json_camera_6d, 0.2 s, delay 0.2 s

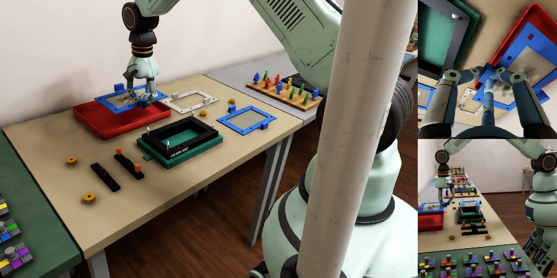R -203 -120 888, -8 83 56, -71 -44 55, 5, tips 0 -15 145, 5 7 143, -5 7 142. Base. Camera 509, 8 -83 -55
{"arm": {"position": [-0.203, -0.120, 0.888], "rotation": [-0.702, 0.348, -0.621, -0.707, -0.445, 0.550], "gripper": 0.005, "thumb": [0.000, -0.015, 0.145], "index": [0.005, 0.007, 0.143], "middle": [-0.005, 0.007, 0.142]}, "base": [0.000, 0.000, 0.000]}

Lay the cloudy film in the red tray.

{"arm": {"position": [-0.249, -0.113, 0.931], "rotation": [-0.696, 0.351, -0.627, -0.712, -0.456, 0.535], "gripper": 0.023, "thumb": [0.000, 0.013, 0.127], "index": [-0.020, -0.012, 0.118], "middle": [0.019, -0.012, 0.118]}, "base": [0.000, 0.000, 0.000]}
